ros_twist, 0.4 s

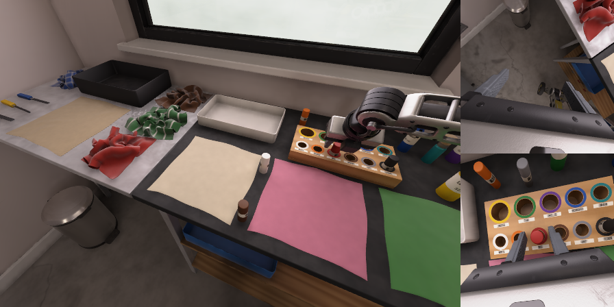R 474 -373 69, 44 -23 -87, -47 -88 0, 44. L 294 441 208, 25 5 -97, 17 -99 0, 110. Base. Head -8 45. Camera 121 -11 437, 70 -10 -71, -14 -99 0

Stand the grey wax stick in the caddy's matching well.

right_twist: {linear: {x: 0.048, y: -0.025, z: 0.082}, angular: {x: -0.02, y: -0.01, z: -0.03}}
right_gripper: {position: 0.044}
left_twist: {linear: {x: 0.000, y: 0.000, z: 0.000}, angular: {x: 0.00, y: 0.00, z: 0.00}}
left_gripper: {position: 0.110}
cmd_vel: {linear: {x: 0.000, y: 0.000}, angular: {z: 0.000}}
head: {pan: 0.00, tilt: 0.00}
